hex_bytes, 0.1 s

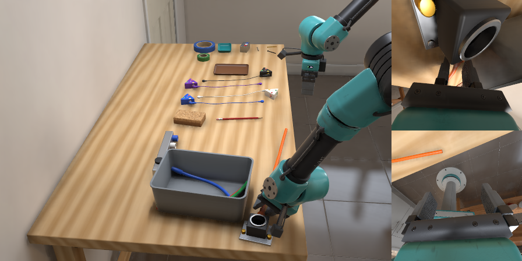R 358 673 1302, 0 100 0, 29 0 96, 94. L 153 814 860, -44 78 44, -77 -58 26, 27. Camera 846, -2 54 84, 100 4 0

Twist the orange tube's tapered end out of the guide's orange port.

800800800800800800000800800800800800800B56
